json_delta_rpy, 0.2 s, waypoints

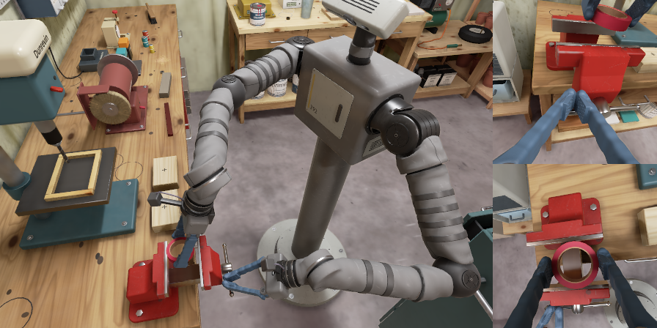R 668 150 162, 38 -4 -92, -28 -96 -8, 68. L 587 252 72, 73 -50 -46, -56 -83 1, 0. Camera 709 551 863, -34 -60 -73, -87 49 1

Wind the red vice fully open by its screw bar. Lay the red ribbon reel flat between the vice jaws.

{"right": {"position": {"x": 2.9, "y": 10.9, "z": -0.5}, "rotation": {"roll": 0.1, "pitch": -0.4, "yaw": -0.7}, "grip": 0.53}, "left": {"position": {"x": 1.6, "y": 5.7, "z": -11.0}, "rotation": {"roll": 0.5, "pitch": 0.1, "yaw": 0.4}}}
